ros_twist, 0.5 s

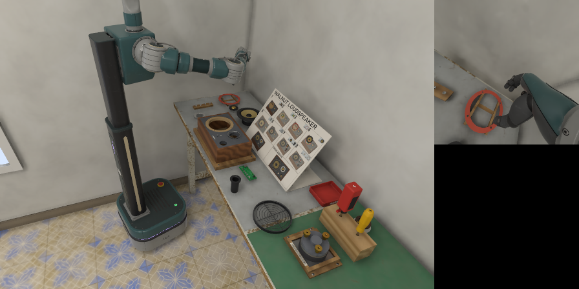R 616 13 141, 0 0 -100, 23 97 0, 70, tips 15 4 125, 24 89 125, 6 89 125, -10 41 66, -21 39 59. Base. Camera -392 -1242 898, 47 63 -62, 82 -57 3

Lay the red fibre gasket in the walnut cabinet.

twist: {linear: {x: 0.003, y: -0.007, z: -0.118}, angular: {x: 0.00, y: 0.00, z: -0.02}}
gripper: {position: 0.070}
thumb: {thumb_x: 0.000, thumb_y: 0.000, thumb_z: 0.000}
index: {index_x: 0.000, index_y: 0.000, index_z: 0.000}
middle: {middle_x: 0.000, middle_y: 0.000, middle_z: 0.000}
ring: {ring_x: 0.000, ring_y: 0.000, ring_z: 0.000}
little: {little_x: 0.000, little_y: 0.000, little_z: 0.000}
cmd_vel: {linear: {x: 0.000, y: 0.000}, angular: {z: 0.000}}
